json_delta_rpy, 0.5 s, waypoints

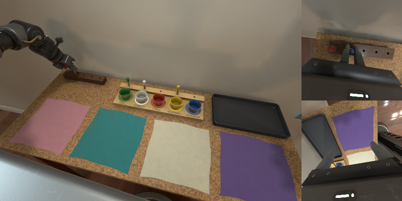R 400 -330 1093, 0 0 -100, -100 -1 0, 110. L 636 614 922, 43 -2 -90, -4 -100 0, 14. Base. Head 16 51. Camera 123 21 1443, 61 17 -78, 27 -96 0

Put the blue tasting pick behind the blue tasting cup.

{"right": {"position": {"x": 0.4, "y": -0.4, "z": 0.1}, "rotation": {"roll": 0.4, "pitch": 0.2, "yaw": 0.0}}, "left": {"position": {"x": -0.1, "y": 0.2, "z": 20.9}, "rotation": {"roll": 0.0, "pitch": -0.1, "yaw": 0.0}, "grip": 0.10}, "base": {"forward": 0.0, "left": 0.0, "turn_left": -0.1}}
